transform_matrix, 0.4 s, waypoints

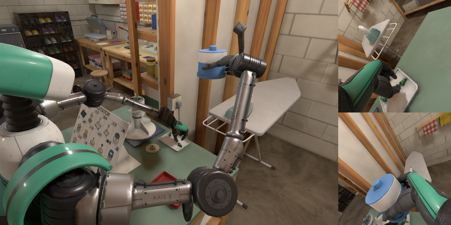R 624 -152 523, 8 93 -37, 100 -9 -1, 91, tips 15 -11 123, 20 96 126, 3 95 126, -13 93 122, -28 94 107. L 659 41 52, 7 17 -98, -93 37 0, 8, tips 15 -30 124, 15 -63 126, 6 -44 74, -10 -40 66, -22 -39 59. Base. Camera -12 -541 738, 61 61 -50, 71 -71 0
right matrix: 0.045 0.996 0.077 0.624 0.365 -0.088 0.927 -0.152 0.930 -0.014 -0.367 0.523; gripper: 0.091; thumb: 0.015 -0.011 0.123; index: 0.020 0.096 0.126; middle: 0.003 0.095 0.126; ring: -0.013 0.093 0.122; little: -0.028 0.094 0.107
left matrix: -0.362 -0.930 0.067 0.659 -0.915 0.368 0.166 0.041 -0.179 -0.001 -0.984 0.052; gripper: 0.008; thumb: 0.015 -0.030 0.124; index: 0.015 -0.063 0.126; middle: 0.006 -0.044 0.074; ring: -0.010 -0.040 0.066; little: -0.022 -0.039 0.059
base: 0.000 0.000 0.000

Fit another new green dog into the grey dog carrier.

right matrix: 0.045 0.996 0.077 0.624 0.364 -0.088 0.927 -0.152 0.930 -0.014 -0.367 0.523; gripper: 0.076; thumb: 0.015 0.024 0.127; index: 0.020 0.076 0.127; middle: 0.004 0.083 0.125; ring: -0.013 0.089 0.122; little: -0.028 0.095 0.107
left matrix: -0.327 -0.943 0.060 0.661 -0.929 0.333 0.161 0.040 -0.171 -0.003 -0.985 0.019; index: 0.015 -0.064 0.125; ring: -0.010 -0.040 0.065; little: -0.021 -0.038 0.059
